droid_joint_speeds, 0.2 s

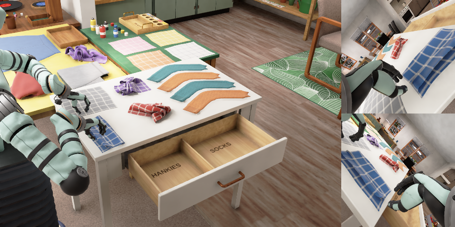R joints 31 53 -53 144 34 -101 100, 388 -137 941, 26 5 -96, 95 19 27, 26, tips 13 20 105, 18 59 105, 4 59 105. L joints 48 47 -65 133 50 -111 118, 411 104 916, 12 -2 -99, -99 6 -12, 18, tips 13 -24 104, 18 -55 105, 3 -56 105. Torso joints 288. Base. Camera -6 -1325 1853, 45 71 -55, 85 -52 2

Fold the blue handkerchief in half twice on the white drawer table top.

[-0.01, 0.00, -0.01, 0.00, -0.01, 0.00, 0.00, 0.68, 0.000, 0.000, 0.000, 0.000, 0.000, 0.000, 0.000, 0.000, 0.000, 0.17, -0.25, -0.01, -0.49, 0.44, -0.06, 0.12, 0.81, -0.002, 0.011, 0.002, 0.000, -0.005, 0.000, 0.000, 0.000, 0.000, 0.002, 0.000, 0.000, 0.00]
